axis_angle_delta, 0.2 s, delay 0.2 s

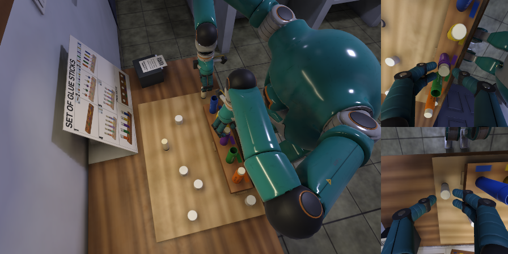R 370 -172 97, -1 1 -100, -2 100 1, 31, tips 0 -24 145, 12 23 146, -12 24 147. L 353 77 142, 0 0 -100, -96 -27 0, 29, tips 0 23 146, 12 -23 147, -12 -23 146. Base. Camera 545 392 780, -9 -48 -87, -98 22 -1

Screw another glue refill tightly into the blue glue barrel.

right position: 0.0 0.0 0.0; gripper: 3.1; thumb: 0.0 -0.1 0.0; index: 0.0 0.0 0.0; middle: 0.0 0.0 0.0
left position: 0.2 -0.1 0.1; rotation: 0.00 0.00 1.00 52.4; gripper: 2.9; thumb: 0.0 0.1 0.0; index: 0.0 0.0 0.0; middle: 0.0 -0.1 0.0
base: 0.0 0.0 0.0
